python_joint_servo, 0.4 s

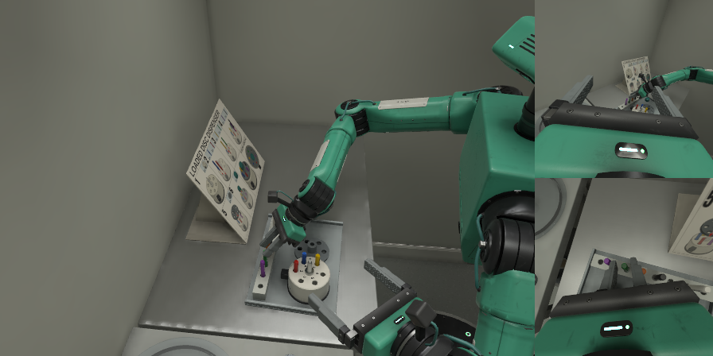R joints 73 11 -91 100 -143 68 64, 595 131 905, 55 34 -76, 53 -85 1, 25. L joints 0 36 66 137 -72 83 -15, 357 428 1217, 80 -59 -7, -60 -80 -3, 110. Torso joints 635. Base. Camera 330 859 1777, 26 -73 -63, -95 -31 -2
right.servo_j([1.274, 0.200, -1.581, 1.739, -2.490, 1.192, 1.110])
right.gripper.move(0.025)
left.servo_j([-0.006, 0.633, 1.154, 2.383, -1.252, 1.455, -0.267])
left.gripper.move(0.110)
torso.move(0.635)
base.move(0.000, 0.000, 0.000)

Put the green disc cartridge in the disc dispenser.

right.servo_j([1.254, 0.193, -1.591, 1.713, -2.512, 1.170, 1.108])
